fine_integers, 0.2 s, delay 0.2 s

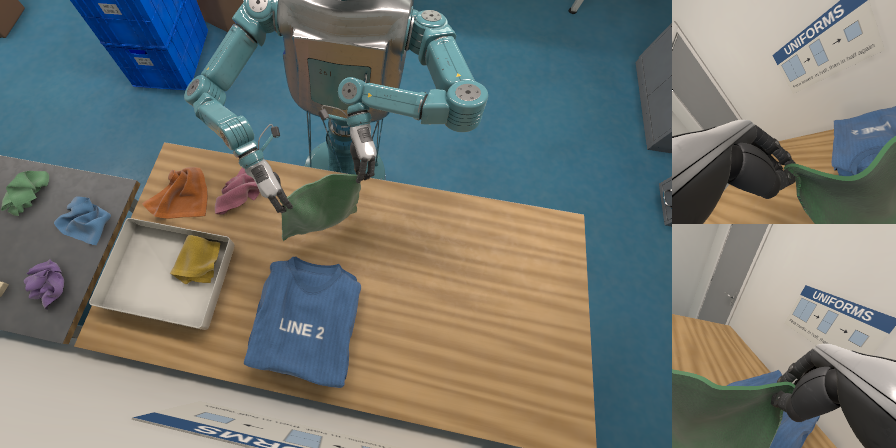R 596 -53 1092, 15 39 -91, 82 46 33, 0, tips 17 45 122, 22 55 125, 3 50 123. L 474 126 1093, 41 0 -91, -73 -60 -33, 0, tips 14 -45 122, 22 -57 126, 4 -49 122. Base. Camera 971 168 1982, -36 -8 -93, -20 98 -1
59643,-5263,109169,-14611,-26338,-6517,0,1692,4530,12230,2157,5544,12540,346,4997,12315,47410,12588,109298,-25896,12952,-5579,0,1364,-4505,12234,2246,-5681,12600,410,-4860,12234,0,0,0

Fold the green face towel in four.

59669,-5277,109183,-14615,-26334,-6527,0,2109,7813,10230,1890,2824,11111,492,4151,11825,47406,12603,109296,-25902,12975,-5563,0,1772,-6350,11283,1982,-3872,11757,467,-4659,12074,8,-6,0
